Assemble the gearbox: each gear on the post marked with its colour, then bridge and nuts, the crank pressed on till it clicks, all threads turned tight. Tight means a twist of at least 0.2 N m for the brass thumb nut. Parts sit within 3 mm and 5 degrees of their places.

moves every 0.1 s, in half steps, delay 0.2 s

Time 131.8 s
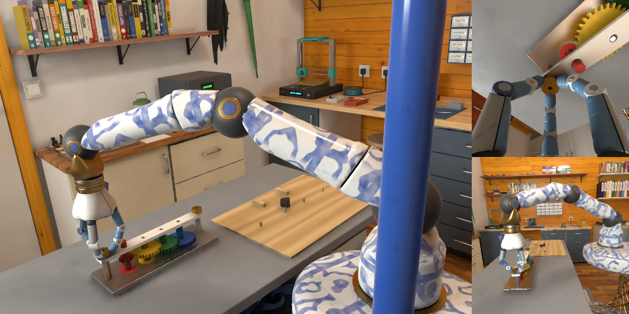C519 R417615450500600500590500456022t500481646i516510646m484509646e494541441

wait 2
R494500502499544498500
R494500502499590498500
R495500504500606500500
R495500504500608500500t500508497i489494495m508493496
R495500504497606499500t500509496i488494494m509492495
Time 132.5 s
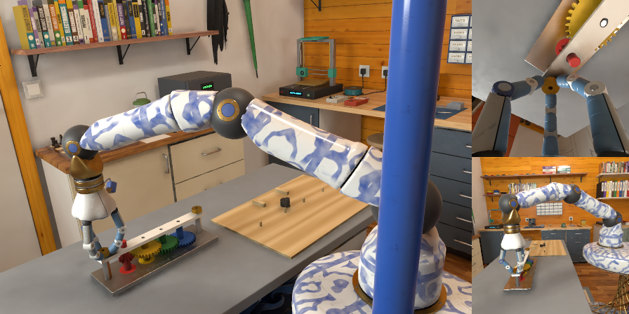C519 R417615450501600500571499429022t500481646i517509646m485510646e494541440

R495500504497606499500i487494494m510492495
R497500503499608498500
R497500503499608498500m509492495e506468465
R494500502499606498500
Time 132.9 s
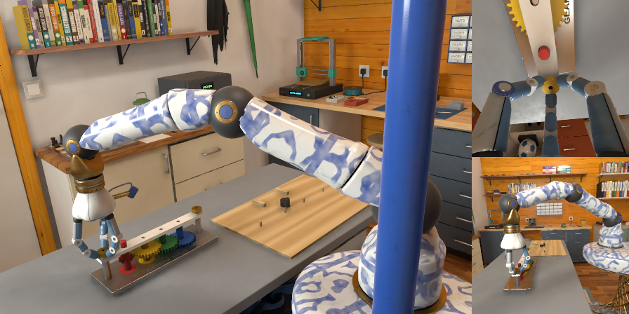C519 R417615450500600499498499400021t500481646i517509646m485510646e493540437

R494500502500608500500
R495500504500608500500
R497500503499608498500
R497500503499608498500
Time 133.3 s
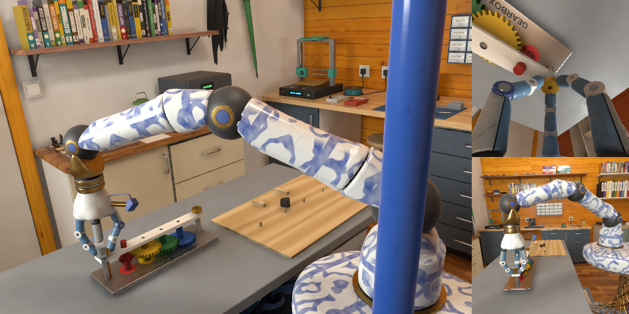C519 R417615450499600500426499433021t500481646i517509646m485509646e492538433

R497500503500608500500
R497500503498608501500
R495500504498598501500
R494500502499562498500
